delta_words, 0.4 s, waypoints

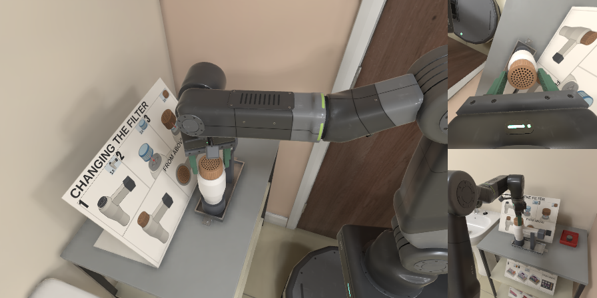R -41 525 415, 0 100 0, -97 0 -25, 67. Base. Camera 1558, -1 75 66, 100 2 0

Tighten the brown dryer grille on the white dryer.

R down 1 tipaway 0 close 23
